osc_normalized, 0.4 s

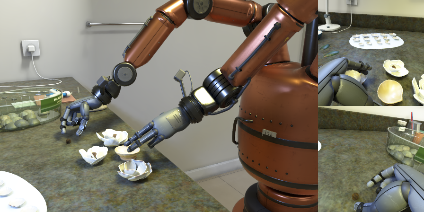R 735 -137 29, 43 44 -79, 71 -70 0, 21, tips 12 16 105, 13 62 105, 5 37 63, -9 34 55. L 609 62 59, 38 -66 -65, -85 -52 4, 81, tips 13 10 103, 19 -88 105, 5 -89 105, -8 -34 55. Camera 864 659 328, -43 -86 -28, -89 45 0

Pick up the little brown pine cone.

[0.017, 0.031, -0.047, 0.000, 0.000, 0.000, 0.48, 0.000, 0.000, 0.000, 0.000, 0.000, 0.000, 0.000, 0.000, 0.000, 0.000, 0.000, 0.000, 0.000, 0.000, 0.000, 0.000, 0.000, 0.000, -1.00, 0.000, 0.000, 0.000, 0.000, 0.000, 0.000, 0.000, 0.000, 0.000, 0.000, 0.000, 0.000]
